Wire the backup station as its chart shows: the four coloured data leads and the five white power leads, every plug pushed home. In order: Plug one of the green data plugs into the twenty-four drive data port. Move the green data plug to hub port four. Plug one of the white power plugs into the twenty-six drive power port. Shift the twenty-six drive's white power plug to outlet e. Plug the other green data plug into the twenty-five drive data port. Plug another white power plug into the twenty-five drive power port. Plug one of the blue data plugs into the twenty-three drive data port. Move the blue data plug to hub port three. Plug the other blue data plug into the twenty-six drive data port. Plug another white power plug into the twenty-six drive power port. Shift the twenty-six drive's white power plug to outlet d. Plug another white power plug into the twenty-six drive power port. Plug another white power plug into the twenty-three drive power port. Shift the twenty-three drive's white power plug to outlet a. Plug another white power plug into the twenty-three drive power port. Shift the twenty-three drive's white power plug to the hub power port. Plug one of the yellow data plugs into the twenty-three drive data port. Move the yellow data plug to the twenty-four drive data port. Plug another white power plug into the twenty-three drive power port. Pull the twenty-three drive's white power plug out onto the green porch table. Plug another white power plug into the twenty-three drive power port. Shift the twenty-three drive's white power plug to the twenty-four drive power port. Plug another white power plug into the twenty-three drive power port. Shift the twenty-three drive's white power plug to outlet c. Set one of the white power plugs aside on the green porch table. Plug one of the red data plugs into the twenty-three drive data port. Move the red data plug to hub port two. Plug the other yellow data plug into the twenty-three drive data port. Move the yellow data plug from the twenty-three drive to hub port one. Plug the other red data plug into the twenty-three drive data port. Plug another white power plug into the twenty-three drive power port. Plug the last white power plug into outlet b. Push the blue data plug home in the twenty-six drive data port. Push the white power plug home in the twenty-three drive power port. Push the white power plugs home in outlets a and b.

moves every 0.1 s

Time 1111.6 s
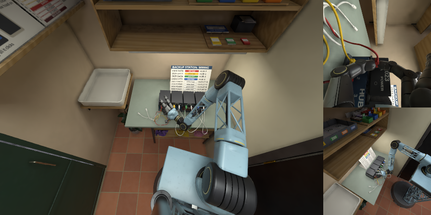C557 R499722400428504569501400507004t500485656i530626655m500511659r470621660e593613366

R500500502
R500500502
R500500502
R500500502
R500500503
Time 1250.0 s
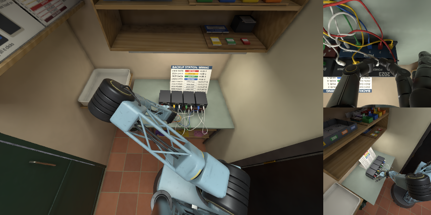C557 R512720394499573568400496503000t500490676i530613666m500514678r470614665e458576308

Rt500520490i500492505r500492505
R500500501i500493505m500470485r500492505
R499500503t500521489i500497502m500469484r500492505
R499499504i500497502m500468484r500492505
R499499505t500524486i500501499m500464480r500492504
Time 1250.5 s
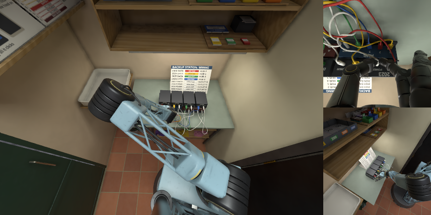C557 R512720394500573568400496503000t500490676i530605672m500514678r470603673e458576308

R499500506t500527485m500460477r500495502
R498500507t500530482m500456473r500497501
R498500508t500531481m500454471r500497501
R498500509
R498500510
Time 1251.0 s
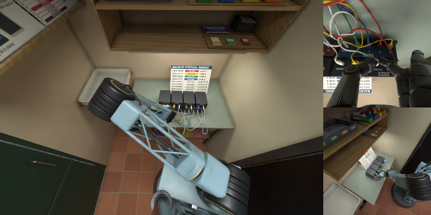C557 R511720395500573568400497503000t500491676i530603674m500514677r470596676e458576309

R499500500
R499500500
R499501502500500500500
hold
hold
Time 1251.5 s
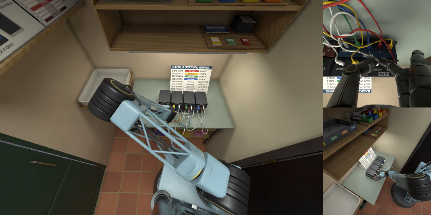C557 R511720395500574568400497503000t500491676i530603674m500513677r470595676e458576308

hold
R500500500
hold
hold
hold
R500500500
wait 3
Rt500530482i500504498m500456472
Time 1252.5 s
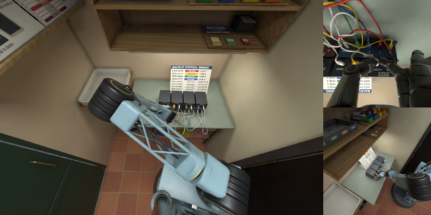C557 R511720394500573568400496503000t500491676i530603673m500513678r470595676e458576308

Rt500519488i500506496m500468482r500508496
Rt500500497i500512492m500491495r500517491
Rt500487500i500516488m500506500r500525484
Rt500486500i500512491m500509501r500519487
Rt500486501i500507494m500511502r500514489
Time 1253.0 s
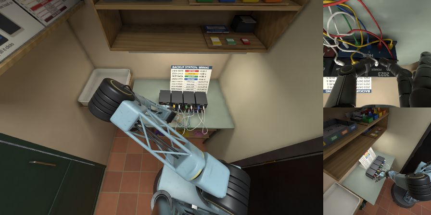C557 R511720394500573568400496503015t500480675i530619662m500518677r470619662e458576308

Rt500490500i500507494m500506501r500508494
Rt500497500m500501500
Rt500501500
Rt500503500
hold
hold
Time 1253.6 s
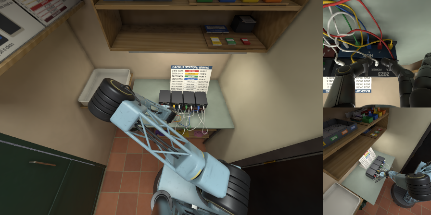C557 R511720394500573568400496503021t500477676i530625657m500521678r470625657e458576308

hold
R498499502
R496497504501499500500
R497493503
R499489500
R500481495
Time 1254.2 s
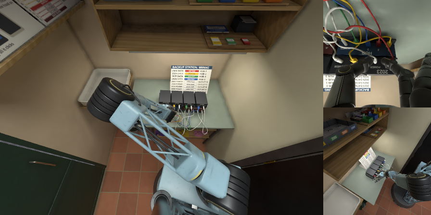C557 R510718395499573569400496503021t500477676i530625657m500521678r470625657e458574307

R499475491
R499472487
R499472488
R500473488
R499475489
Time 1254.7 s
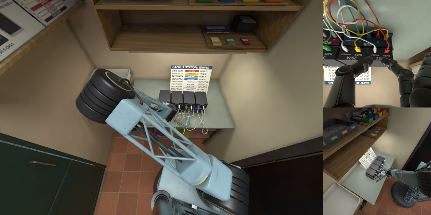C557 R510705390499573569400496502021t500477676i530625657m500521678r470625657e462559299

R500483492
hold
hold
hold
R507502498499500501500t500501500m500499500
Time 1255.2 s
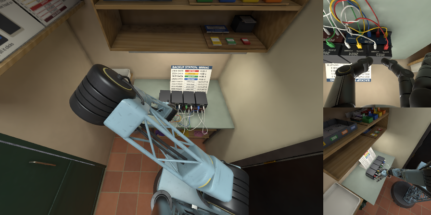C557 R510700388499573568400496503021t500477676i530625657m500521678r470625657e464555295

R516504497498500502500t500502500i500499501m500495499r500499501
R524509498497500503500t500501500i500500499m500499500r500499500
R528512499496499503500t500503499i500499501m500495498r500499501
R533516499496498503500t500499500i500501499m500502500r500501499e521508540
R536517499497498503500i500504497m500502501r500504496
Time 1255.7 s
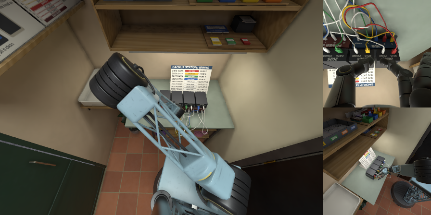C557 R521705387495576565400493502015t500479675i530622659m500517677r470622659e472556309

R539517496500498502500t500499501i500502498r500503497
R540514494502498500500
R540512491505497499500r500503497
R540510490507497498500
R540512490509496498500e502552535
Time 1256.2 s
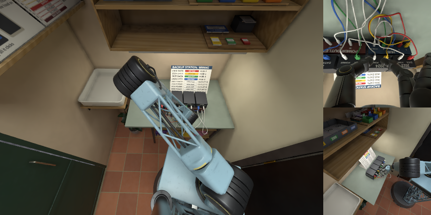C557 R541712384493573568400493497020t500478676i530624657m500520678r470622659e477571328

R538515493509496497500e502560534
R532521499508497497500e505560532
R524525505507498498500
R514525509
R507523510
